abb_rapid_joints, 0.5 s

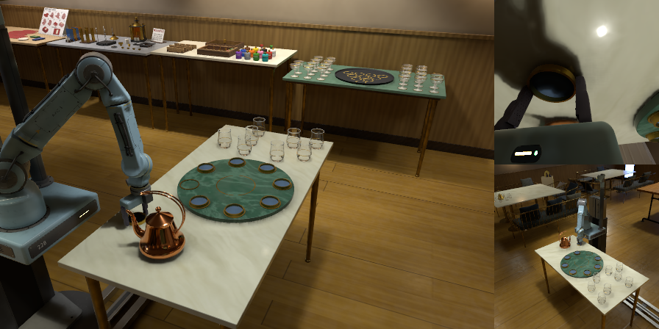R joints -44 42 -6 131 29 10 22, 354 241 16, 0 1 -100, 27 96 1, 70. Torso joints 485. Base. Camera 1135 -688 827, -34 82 -47, 92 38 0
MoveAbsJ [-44.1,41.8,-6.1,130.7,28.7,9.9,21.6], vmax, fine, tool0;
g_MoveTo 70.0;
Set_torso [485.1];
Set_base [0.0,0.0,0.0];

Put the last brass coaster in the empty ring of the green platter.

MoveAbsJ [-44.4,41.5,-6.4,130.7,28.5,10.3,21.6], vmax, fine, tool0;
g_MoveTo 57.8;
